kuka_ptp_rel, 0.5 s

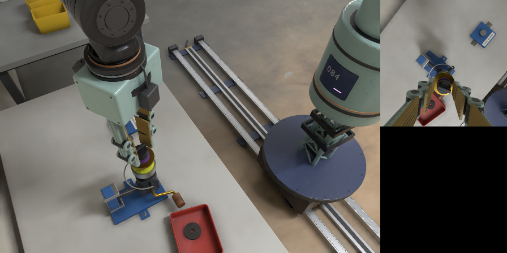R joints -4 40 94 0 46 -118, 849 64 1021, 0 0 -100, -84 -54 0, 43. Torso joints 158. Camera 924 438 1582, -28 -53 -80, -88 47 0

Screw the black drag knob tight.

PTP_REL {A1 -0.01, A2 -0.04, A3 0.05, A4 -0.01, A5 -0.02, A6 -0.04}
GRIP(2.9)
